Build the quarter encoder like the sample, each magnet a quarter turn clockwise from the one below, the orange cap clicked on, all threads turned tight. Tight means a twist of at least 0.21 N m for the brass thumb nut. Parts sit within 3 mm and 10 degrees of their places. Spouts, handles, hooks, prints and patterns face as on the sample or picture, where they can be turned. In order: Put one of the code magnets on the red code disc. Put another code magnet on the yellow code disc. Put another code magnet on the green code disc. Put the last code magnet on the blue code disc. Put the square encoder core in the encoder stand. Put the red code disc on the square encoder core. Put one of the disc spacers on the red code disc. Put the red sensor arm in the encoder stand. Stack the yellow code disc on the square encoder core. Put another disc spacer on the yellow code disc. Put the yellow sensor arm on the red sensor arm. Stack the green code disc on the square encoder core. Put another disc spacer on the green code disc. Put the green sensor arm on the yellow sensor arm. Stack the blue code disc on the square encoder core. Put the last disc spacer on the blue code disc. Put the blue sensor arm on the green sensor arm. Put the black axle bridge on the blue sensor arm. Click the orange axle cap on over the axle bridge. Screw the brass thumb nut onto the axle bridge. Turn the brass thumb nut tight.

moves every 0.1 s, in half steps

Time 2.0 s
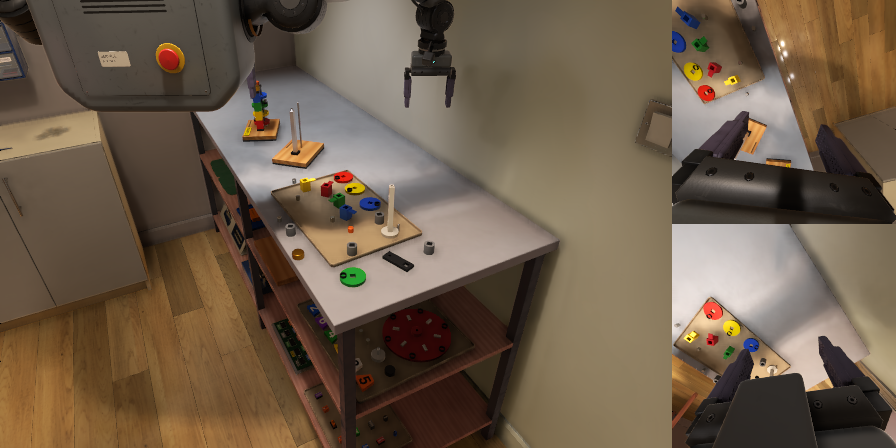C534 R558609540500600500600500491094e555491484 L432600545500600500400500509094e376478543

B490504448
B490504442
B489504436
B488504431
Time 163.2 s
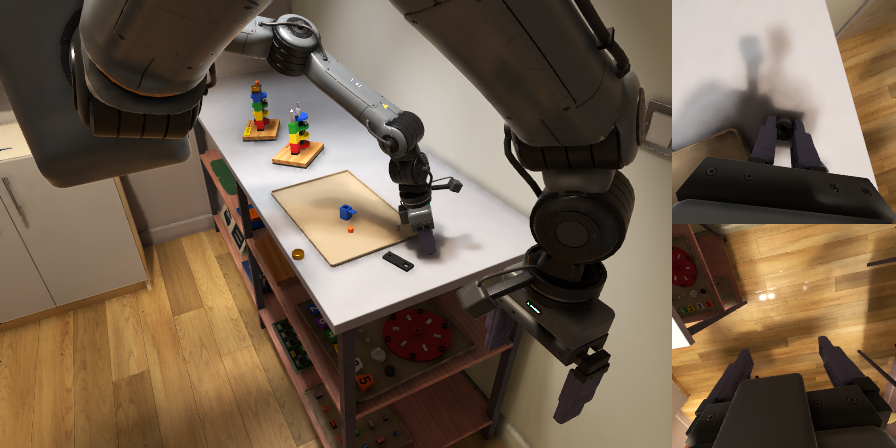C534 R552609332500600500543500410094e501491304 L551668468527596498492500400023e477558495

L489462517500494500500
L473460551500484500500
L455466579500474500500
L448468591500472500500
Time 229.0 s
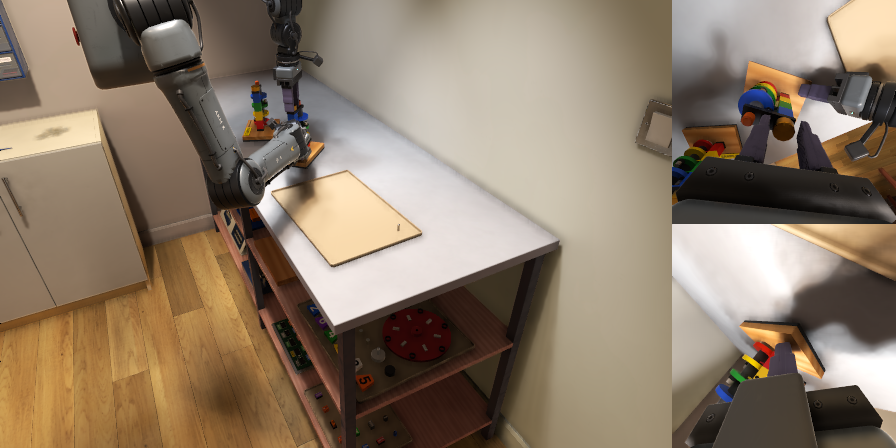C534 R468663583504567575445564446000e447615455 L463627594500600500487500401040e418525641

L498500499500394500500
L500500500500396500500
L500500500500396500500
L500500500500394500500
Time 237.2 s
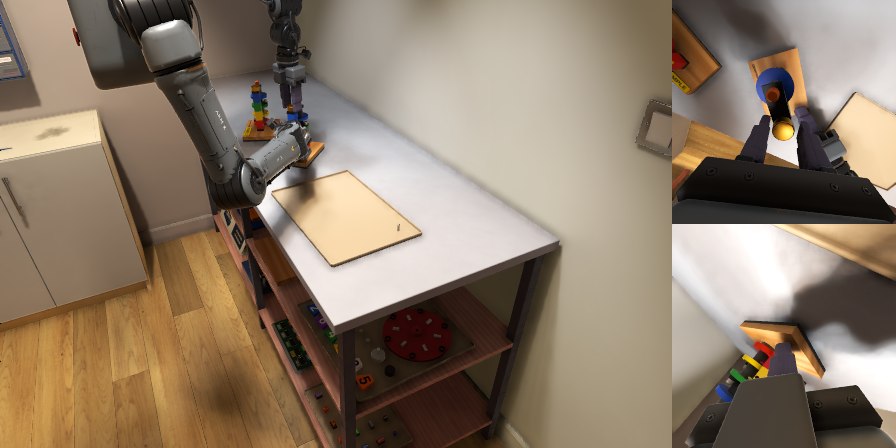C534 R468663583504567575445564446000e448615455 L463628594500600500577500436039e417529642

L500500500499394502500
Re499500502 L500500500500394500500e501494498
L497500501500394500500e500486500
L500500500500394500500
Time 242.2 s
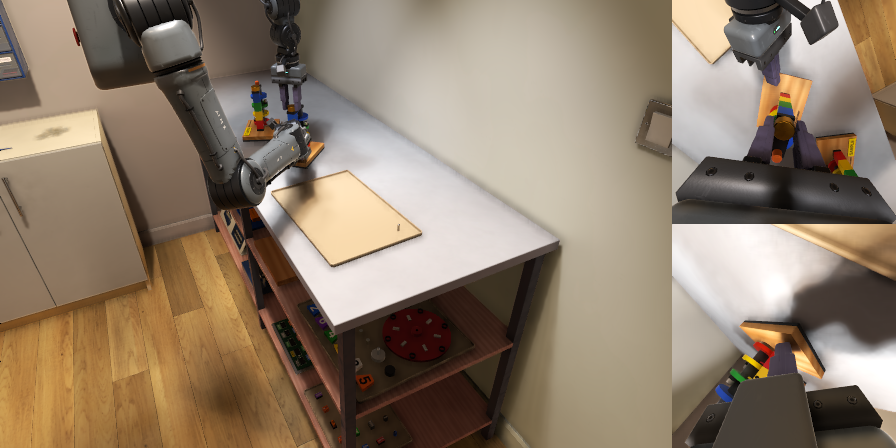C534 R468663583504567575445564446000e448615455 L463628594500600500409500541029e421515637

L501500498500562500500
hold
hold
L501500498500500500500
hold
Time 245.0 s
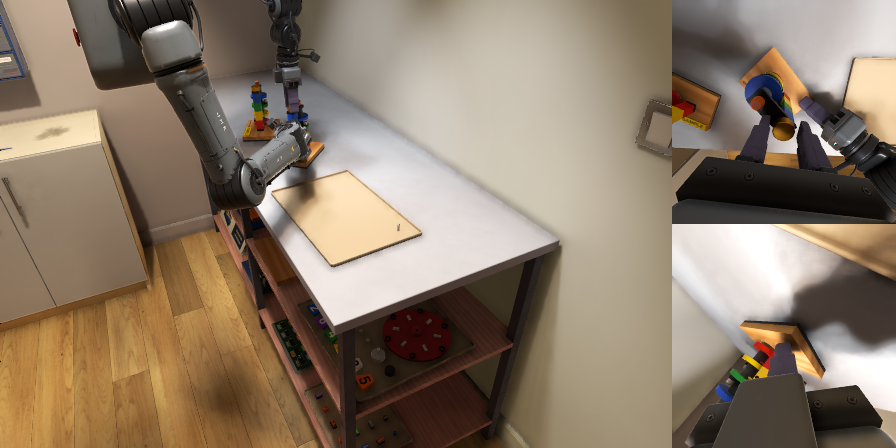C534 R468663583504567575445564446000e448615455 L463628594500600500542500409039e417528642

L500500500500394500500
L500500500500394500500
L498500499500394500500e497512503
Re499498502 L500500500500394500500e503492497
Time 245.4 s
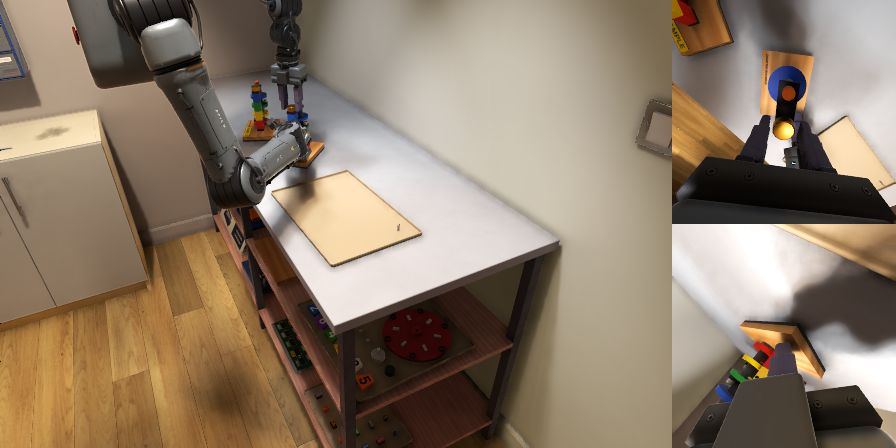C534 R468663583504567575445564446000e448614455 L463628594500600500595500469039e416531642

L500502500500392500500e503490499
L500500500500392500500
L497500501499394502500e497508501
L500500500499394502500e503490499
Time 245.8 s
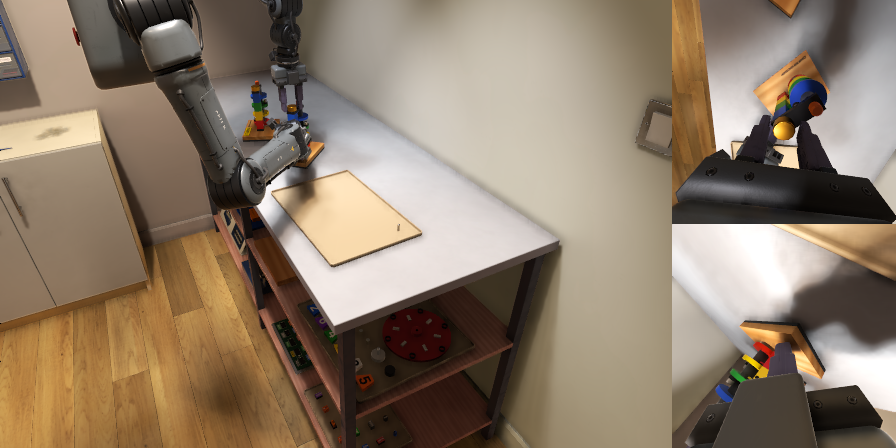C534 R468663583504567575445564446000e448615455 L463628594500600500587500549039e416531642

L500500500500394500500
L500500500500394500500
Re501498503 L499500502500392500500e500498500
L499500502500392500500e503484497
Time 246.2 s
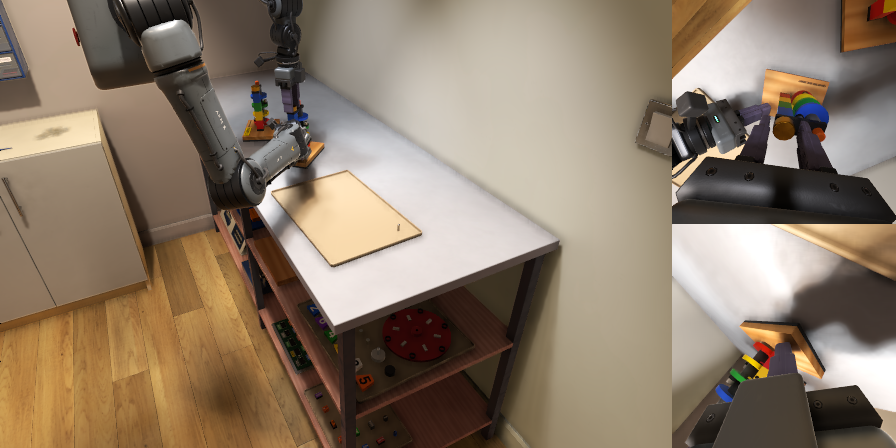C534 R468663583504567575445564446000e448615455 L463628594500600500524500597039e416531642

Re502500501 L500500500500394500500
L498502499500402500500
L498500499500438500500e497510503
hold
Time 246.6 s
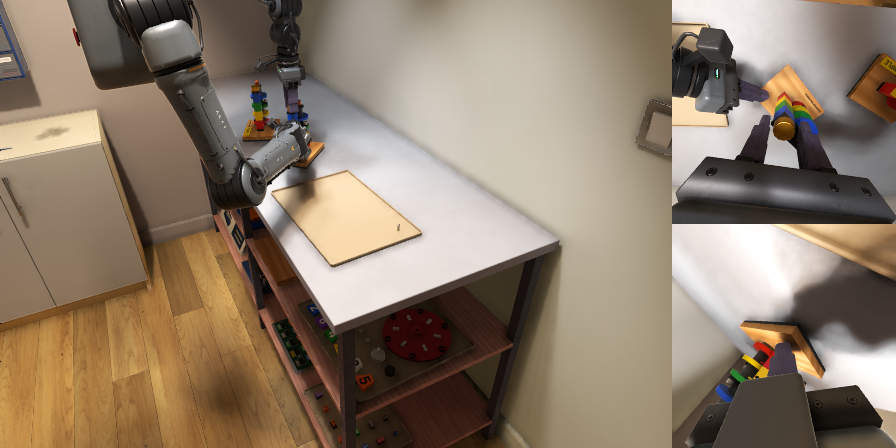C534 R468663583504567575445564446000e448615455 L463628594500600500467500594039e416532642

hold
L500500500500500500461
hold
hold
hold
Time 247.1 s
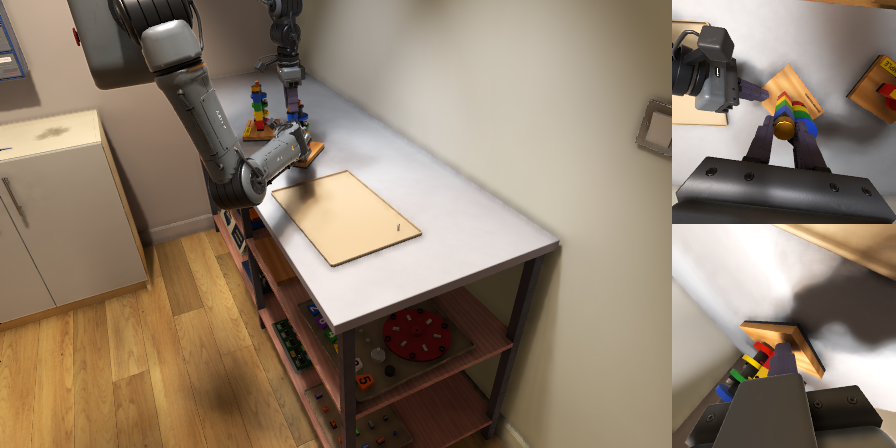C534 R468663583504567575445564446000e448615455 L463628594500600500466500594029e416532642

L500500500
hold
L500500500498508499500
L500500500498546499500
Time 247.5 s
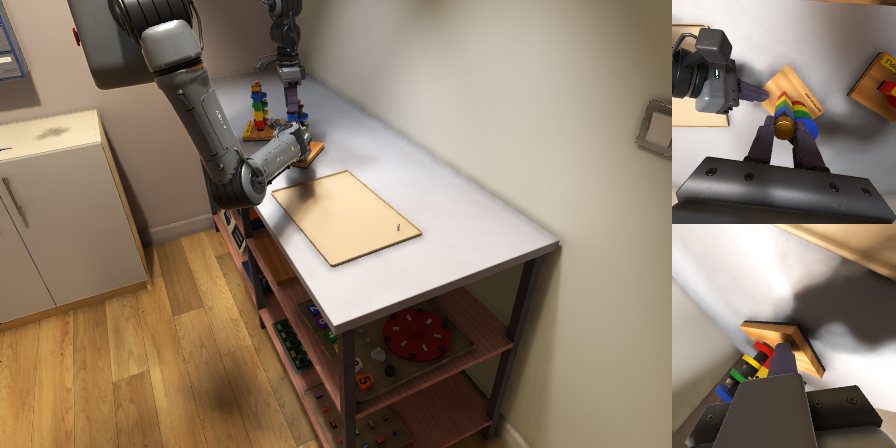C534 R468663583504567575445564446000e448615455 L463628594500600500473500596028e416532642

L500500500500586500500e503484499
L500500500500604500500
L500500500500606500500
L500500500500606500500e507480494
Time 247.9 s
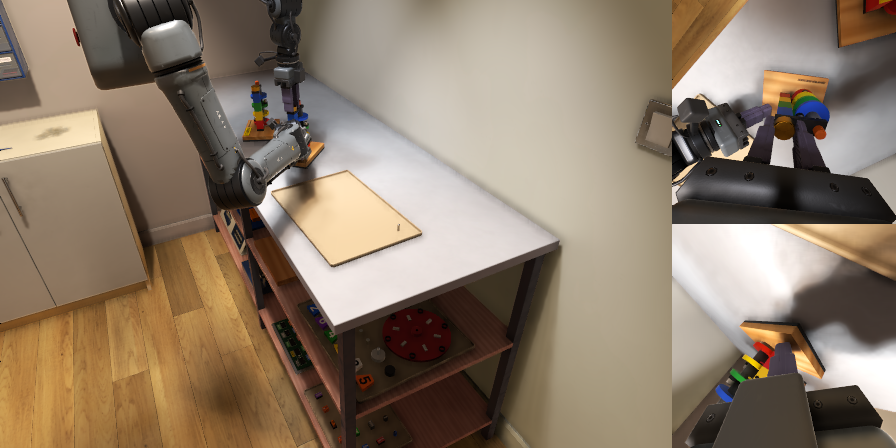C534 R468663583504566575445564446000e448615455 L463628594500600500549500587028e417529642

L500500500500606500500
L500500500500608500500
L500500500500608500500e507482492
L500500500500608500500
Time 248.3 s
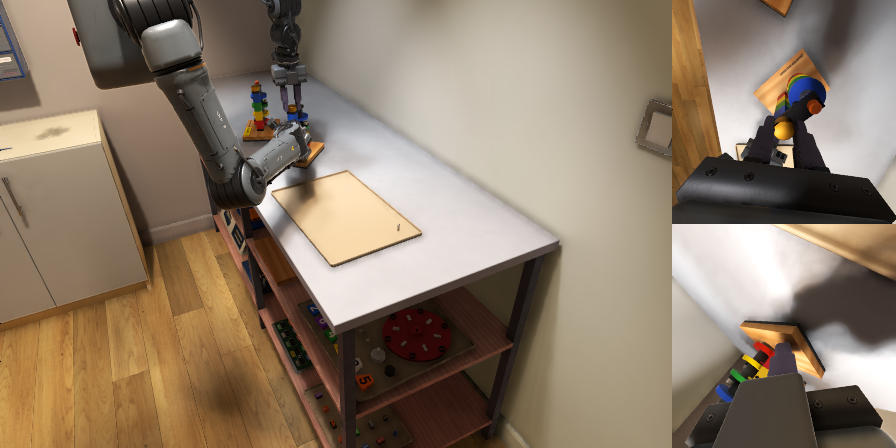C534 R468663583504567575445564446000e448615455 L463628594500600500597500523028e418525640

L500500500500606500500
L500500500501606498500e505480493
L502500501501608498500
L502500501501608498500
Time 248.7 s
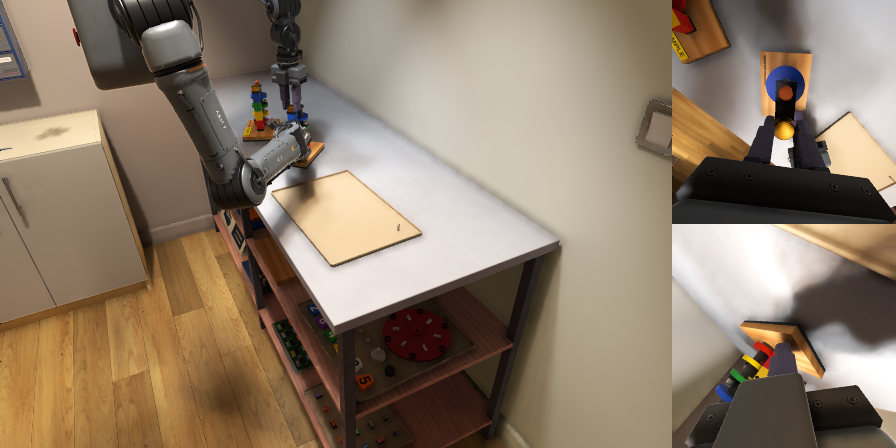C534 R468663583504567575445564446000e448615455 L463628594499600500583500444028e419521639

L502500501501606498500e505480493
L502500501501606498500
L502500501500606500500
L502500501500608500500e501496498
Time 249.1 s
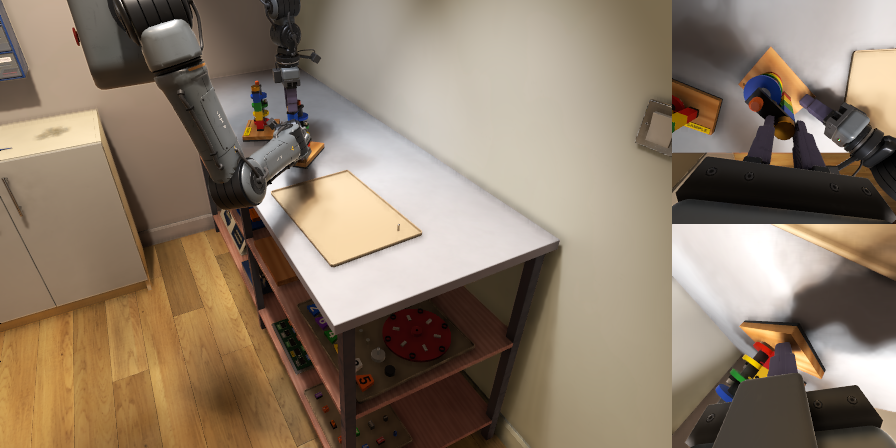C534 R468663583504567575445564446000e448615455 L463628594499600500516500401028e421517637

L502500501501608498500
L503500499501606498500e500496500
L503500499500606500500e498506504
L503500499500608500500
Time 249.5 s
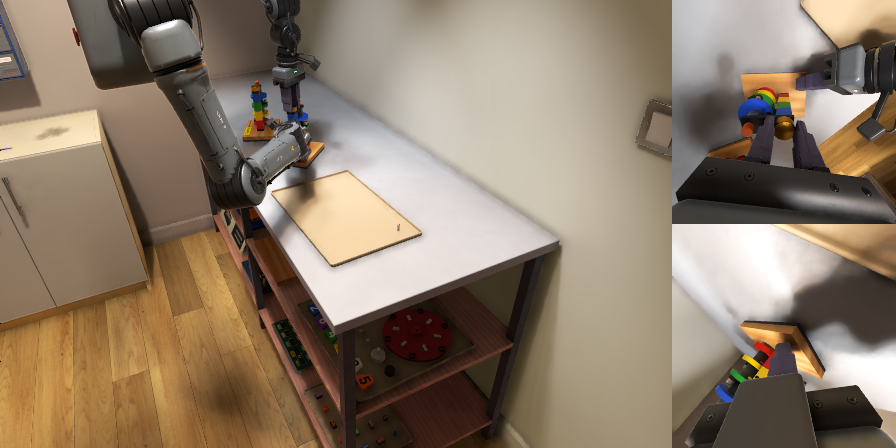C534 R468663583504567575445564446000e448615455 L463628594500600500438500421028e421517637

L503500499498606499500
L503500499498606499500e496506505
L501500498500608500500
L501500498500608500500e499502502
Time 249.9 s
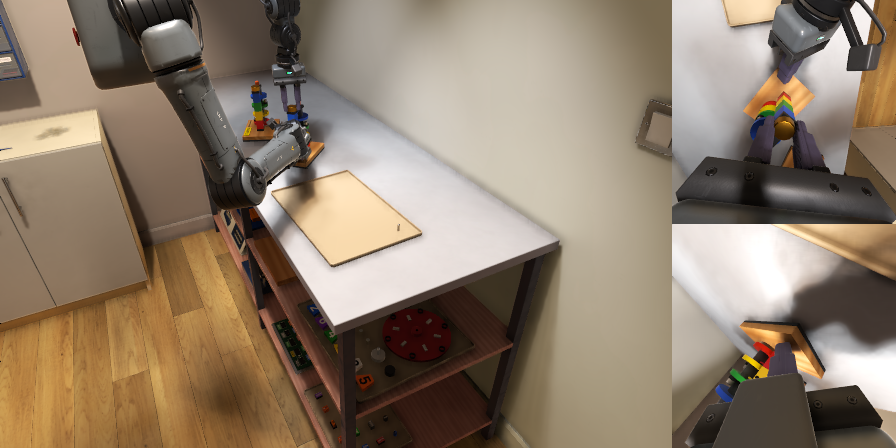C534 R468663583504567575445564446000e448615455 L463628594500600500400500492028e421516637

L501500498498606499500e497504503
L501500498498606499500
L501500498500600500500
L501500498500562500500
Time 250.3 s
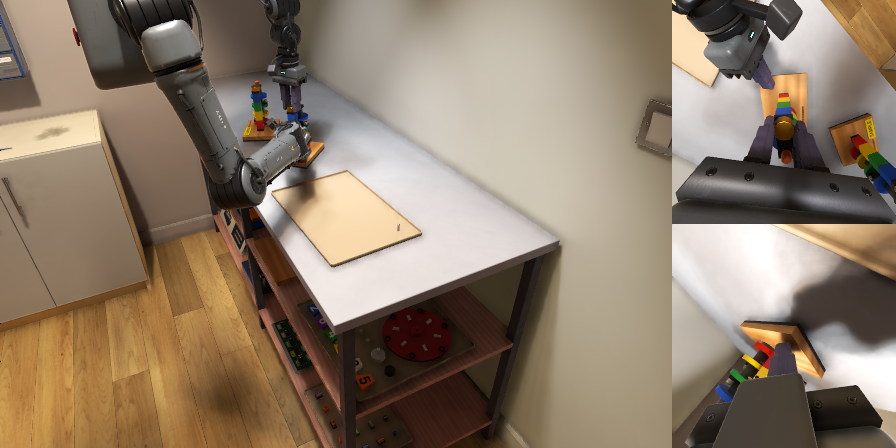C534 R468663583504567575445564446000e448615455 L463628594500600500421500562028e421515636

hold
L501500498500504500500
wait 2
L501500498500498500511
hold
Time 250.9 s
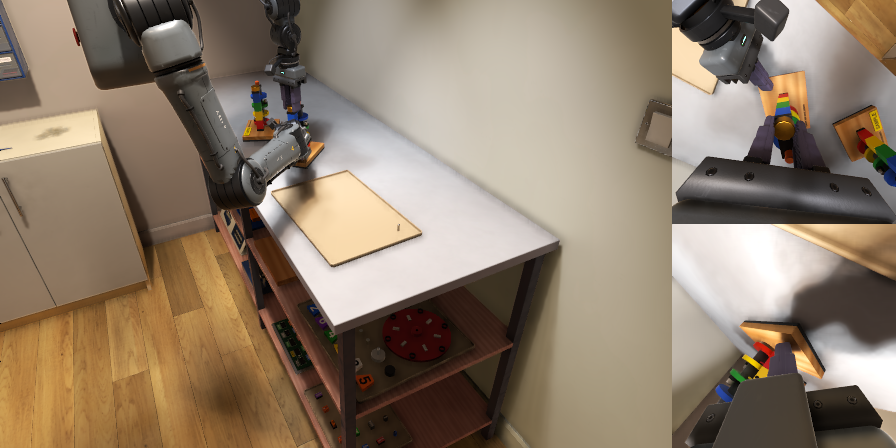C534 R468663583504567575445564446000e448615455 L463628594500600500424500565028e421515636

hold
hold
hold
hold
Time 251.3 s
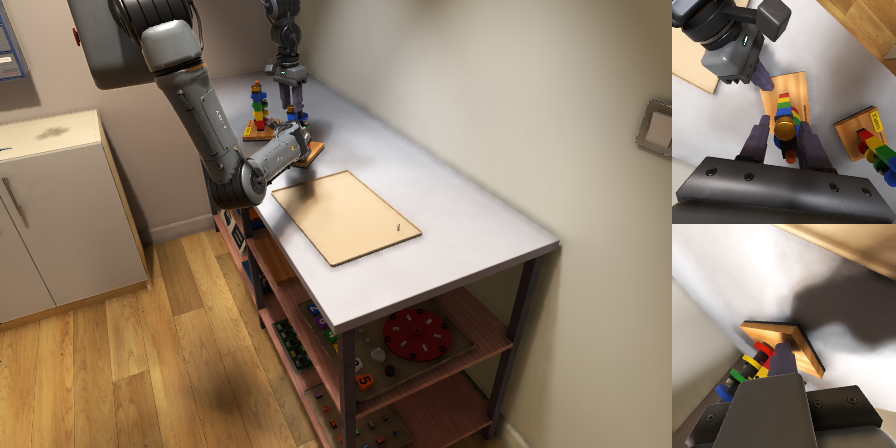C534 R468663583504567575445564446000e448615455 L463628593500600500424500565039e421515636

L497500501500492500500
L499500502500460500500
L500500500500424500500
L500500500500406500500
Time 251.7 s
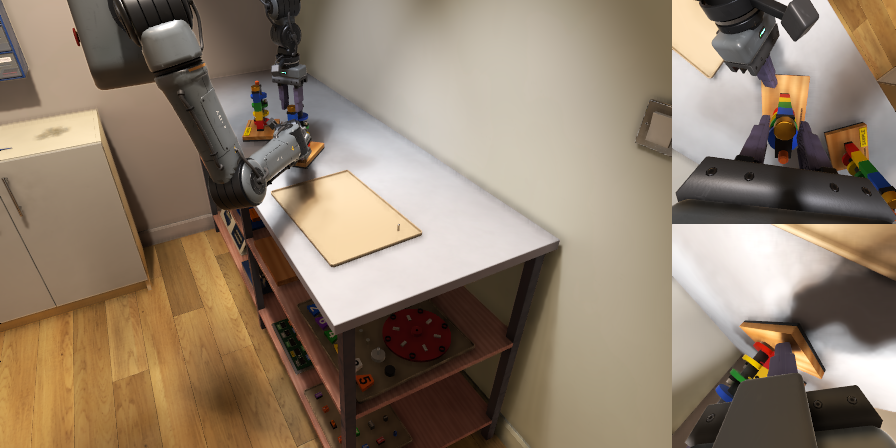C534 R468663583504567575445564446000e448615455 L463628594500600500408500539039e421517637

L499502502500404500500
L499500502500404500500e495514507
L498500499500404500500
L500500500500404500500
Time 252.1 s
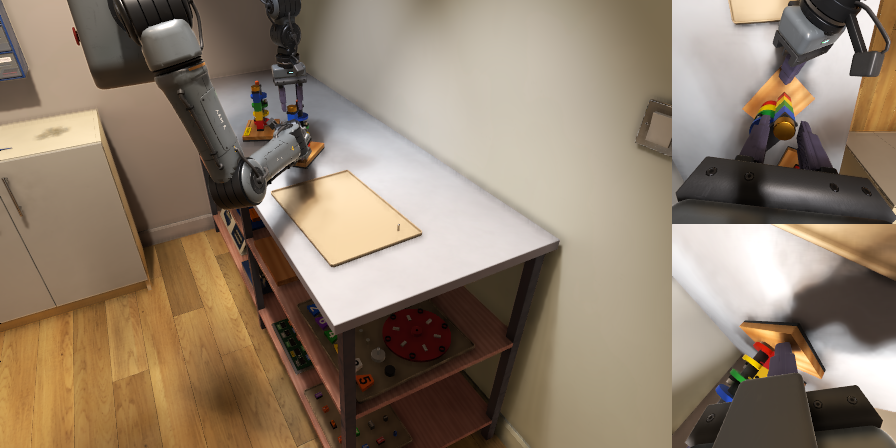C534 R468663583504567575445564446000e448614455 L463628594500600500406500467039e419521639

L500502500500404500500
L500500500500404500500
L500500500500406500500e496510505
L499500502500404500500
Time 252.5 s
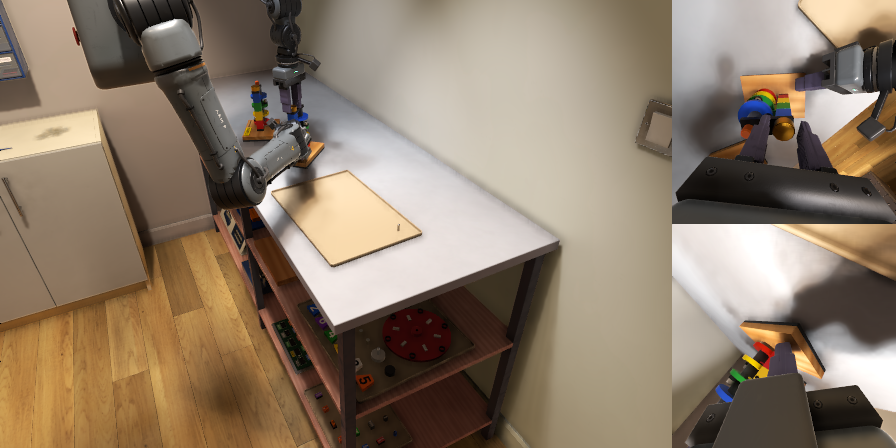C534 R468663583504566575445564446000e448615455 L463628594500600500452500412039e418524640

L500500500500404500500
L500500500500404500500
L500500500500404500500e497512503
L498500499500406500500
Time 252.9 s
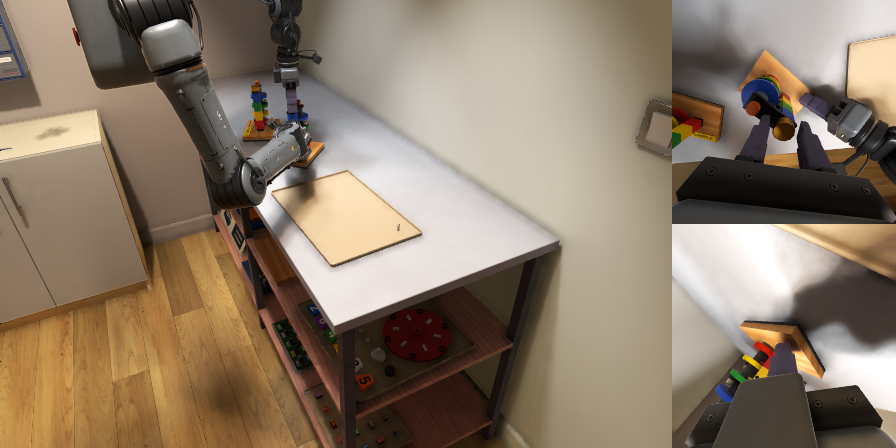C534 R468663583504566575445564446000e448615455 L463628594500600500524500403039e417528641

L500500500500406500500
L499500502500404500500
L497500501500410500500e497508501
L498500499500446500500
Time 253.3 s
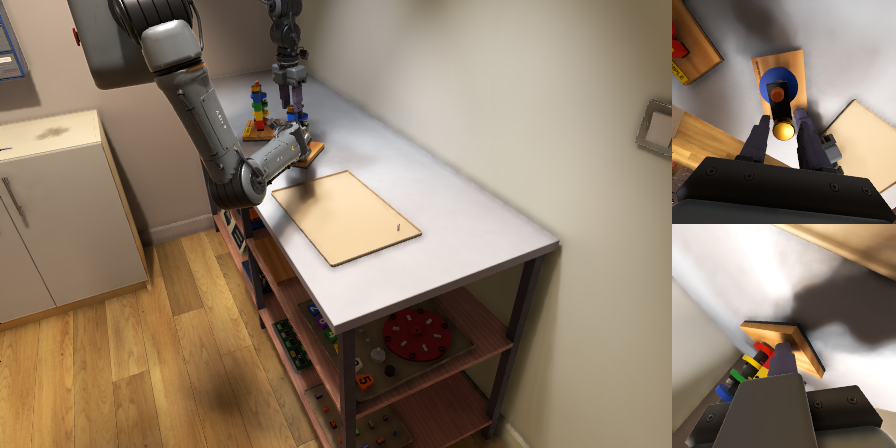C534 R468663583504567575445564446000e448614455 L463628594500600500582500443039e416531642

L500502500500482500500
L500502500
L500498500500500500461
L500498500
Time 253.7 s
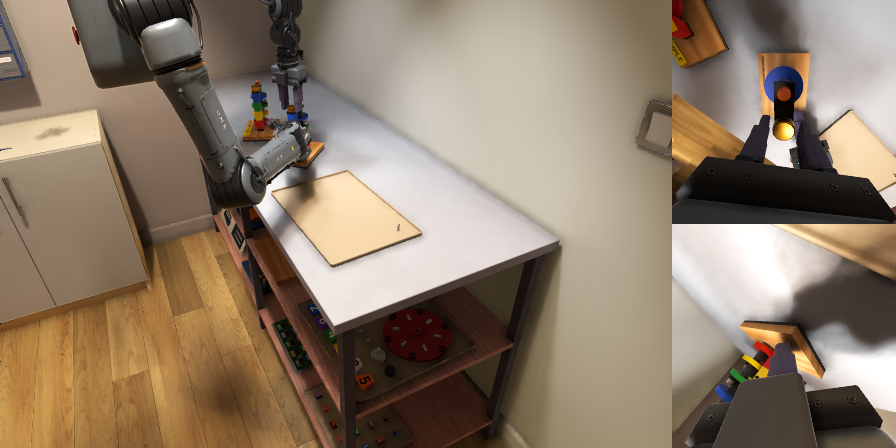C534 R468663583504566575445564446000e448614455 L463628594500600500586500450039e416531642

hold
hold
hold
hold
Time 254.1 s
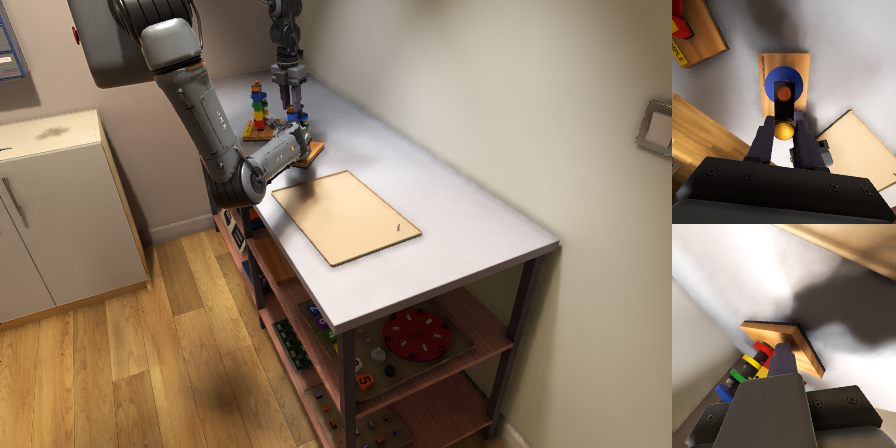C534 R468663583504566575445564446000e448614455 L463628594500600500586500449029e416531642

L500500500500508500500
L500500500500546500500
L500500500500586500500
L500500500500602500500
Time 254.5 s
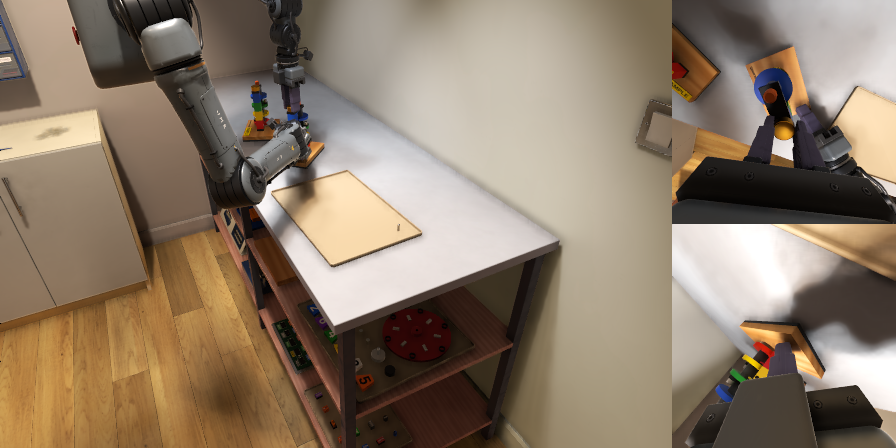C534 R468663583504567575445564446000e448614455 L463628594500600500556500417029e416530642

L500500500500606500500e507482492
L500500500500606500500
L500500500500598500500
L500500500500560500500
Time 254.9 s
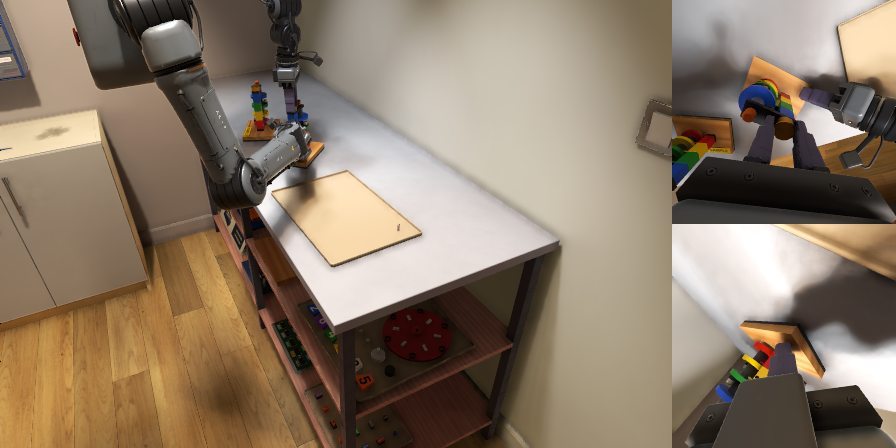C534 R468663583504567575445564446000e448615455 L463628594500600500486500401029e417527641

L500500500500522500500
hold
hold
L500500500500544500500
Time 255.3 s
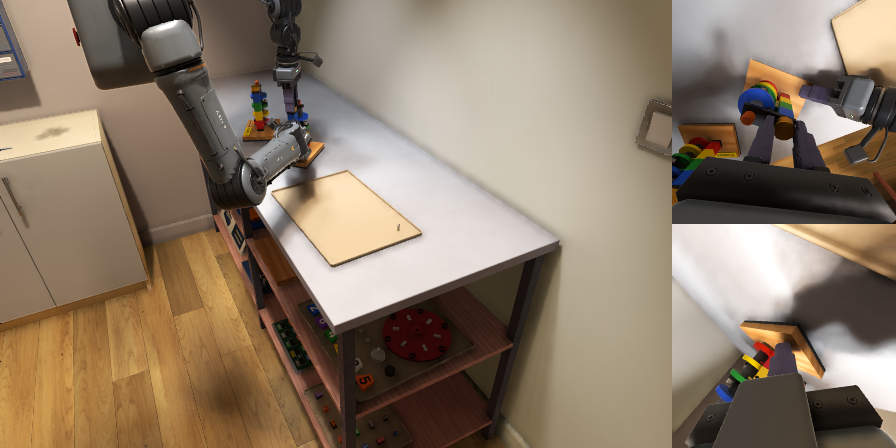C534 R468663583504567575445564446000e448615455 L463628594500600500477500403029e417526641

L500500500500590500500e507480492
L500500500500604500500
L500500500501604498500
L500500500501606498500
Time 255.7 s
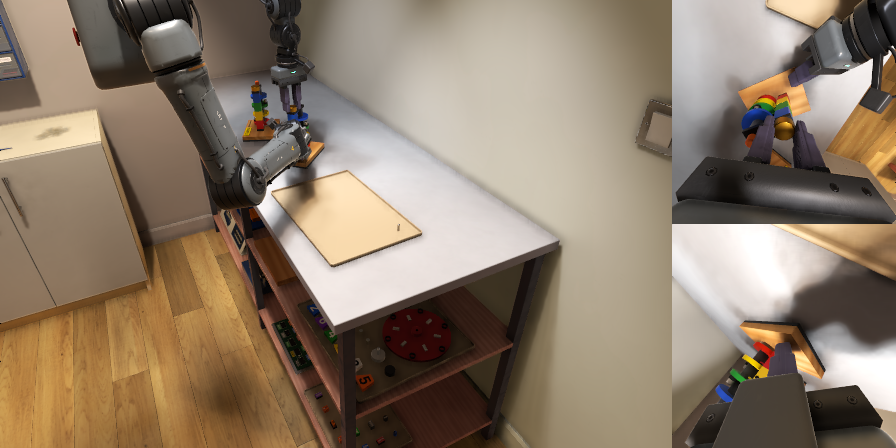C534 R468663583504567575445564446000e448615455 L463628594500600500415500448029e418522640

L500500500500600500500e508482490
L500500500500562500500
L500500500500524500500
hold
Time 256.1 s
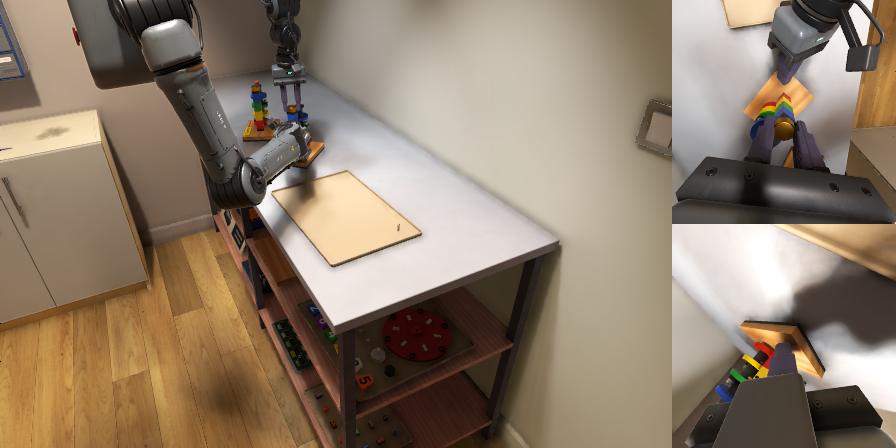C534 R468663583504566575445564446000e448615455 L463628594500600500402500483028e419520639

hold
L502500501500502500510
hold
hold
hold
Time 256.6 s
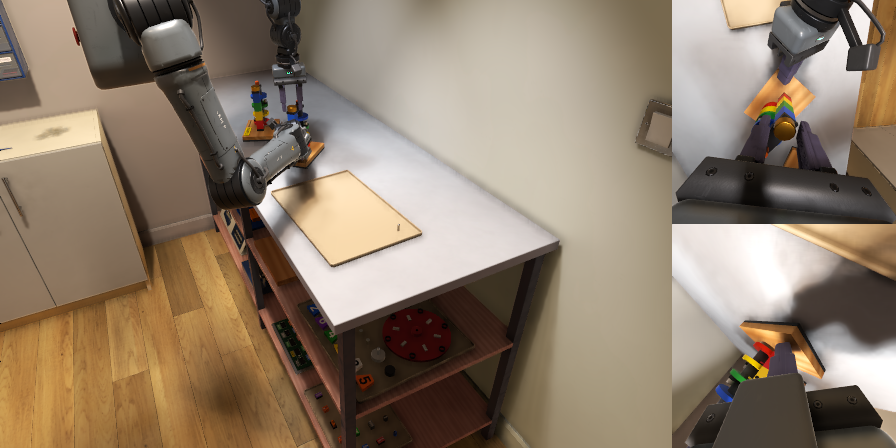C534 R468663583504566575445564446000e448615455 L463628594500600500401500483038e419520639

hold
hold
R499494497 L497486501
R499476493499500502540 L496468500
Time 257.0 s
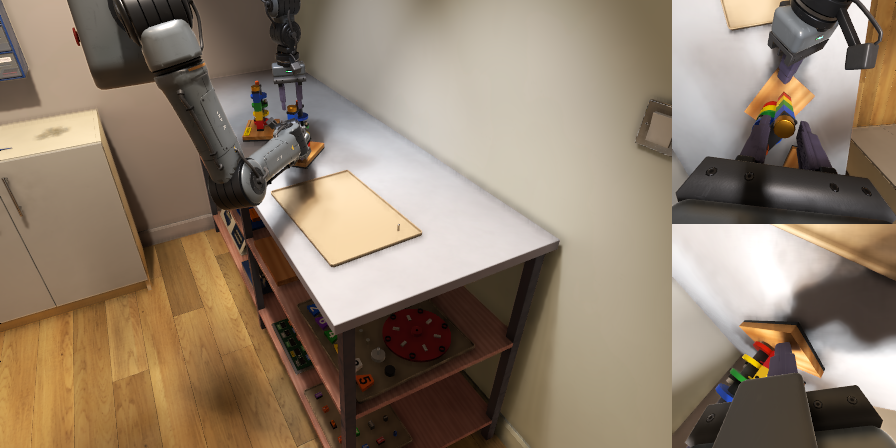C534 R468661582504567574445563446000e448615455 L463626594500600500401500484038e419519639

R499450476500500500540 L484448491
R499434454500500500540 L470436483500500500532
R497430443500500500540 L453438477
R497434445500500500540e509490452 L445448475
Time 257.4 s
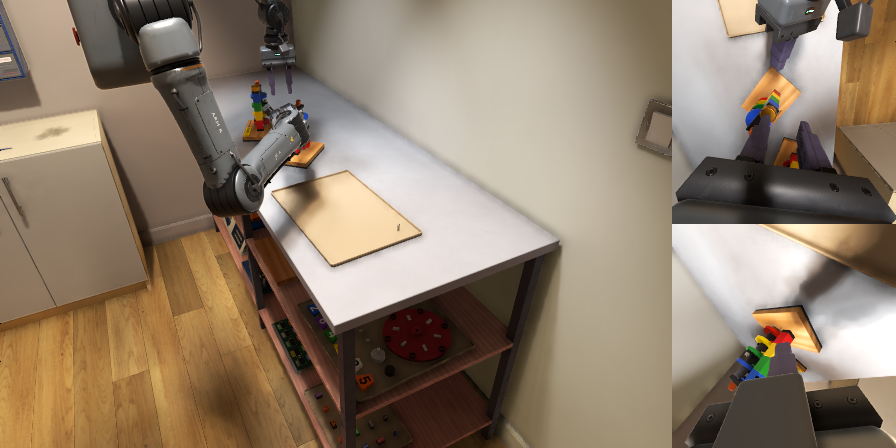C534 R468647572504567574445564446000e448614447 L455613590501600500401501484039e413512641

R496450457500500500540 L454462479
R499466471500500500540 L471476486e490480498
R499484487500500500540 L486490492
R502496496500500500536
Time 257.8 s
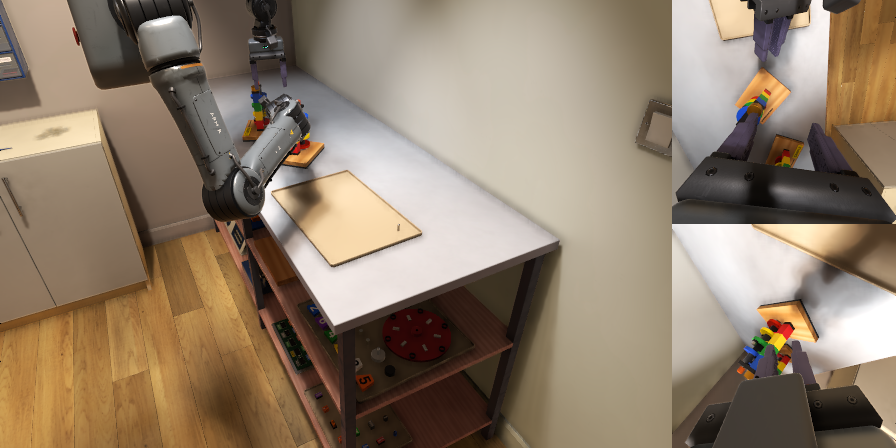C534 R467641567504567574445564446030e449612441 L450608587501600500401500484070e410508641

hold
hold
hold
hold
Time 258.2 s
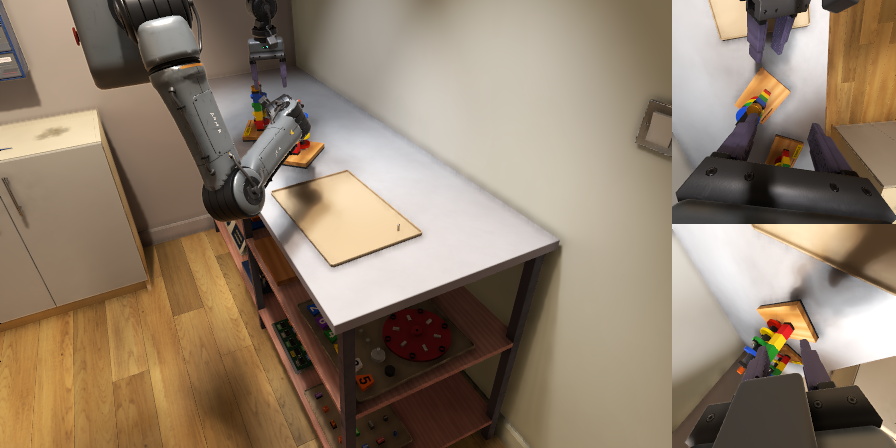C534 R467641567504567574445564446045e449612441 L450608587500600500401500484070e410508641

hold
hold
hold
hold
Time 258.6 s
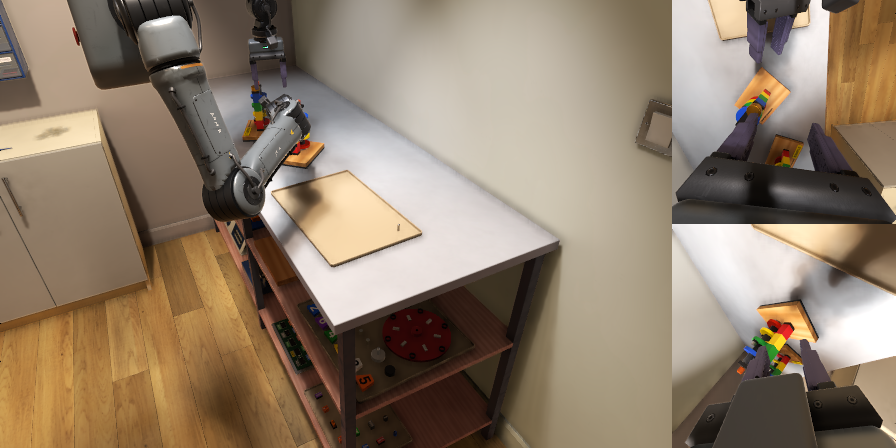C534 R467641567504567574445564446045e449612441 L450608587500600500401500484070e410508641

done
